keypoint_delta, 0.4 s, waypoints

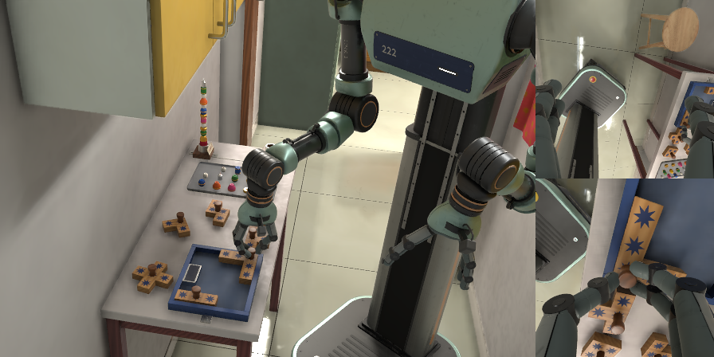R 20 909 1095, -5 100 4, -98 -4 -19, 9, tips 0 -13 144, 12 13 146, -12 13 146. L 336 704 815, -22 97 1, -97 -22 5, 126, tips 0 75 145, 12 -74 147, -12 -74 147. Base. Camera 961, 3 54 84, 100 -6 0

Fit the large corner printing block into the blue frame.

R500500500507501501493500498t500496500i500504500m500504500 L500500500500501499500500499 B500500500
